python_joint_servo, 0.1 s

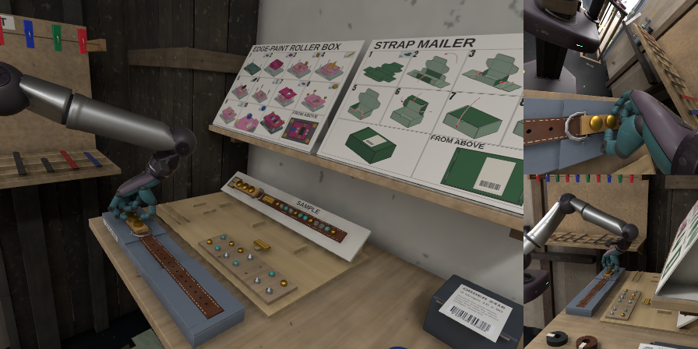R joints -35 45 -50 79 -133 -107 19, 483 99 35, 0 0 -100, -80 60 0, 17, tips 16 24 107, 17 69 108, 6 44 72, -10 40 64, -22 40 57. Torso joints 566. Base. Camera 207 -605 402, 69 66 -30, 71 -70 8
arm.servo_j([-0.612, 0.782, -0.880, 1.375, -2.324, -1.870, 0.335])
arm.gripper.move(0.017)
arm.move_thumb(0.016, 0.024, 0.107)
arm.move_index(0.017, 0.069, 0.108)
arm.move_middle(0.006, 0.044, 0.072)
arm.move_ring(-0.010, 0.040, 0.064)
arm.move_little(-0.022, 0.040, 0.057)
torso.move(0.566)
base.move(0.000, 0.000, 0.000)

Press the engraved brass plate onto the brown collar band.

arm.servo_j([-0.615, 0.773, -0.883, 1.372, -2.327, -1.878, 0.341])
arm.gripper.move(0.016)
arm.move_thumb(0.017, 0.025, 0.107)
arm.move_index(0.018, 0.069, 0.108)
arm.move_middle(0.006, 0.044, 0.073)
arm.move_ring(-0.010, 0.040, 0.066)
arm.move_little(-0.022, 0.040, 0.058)
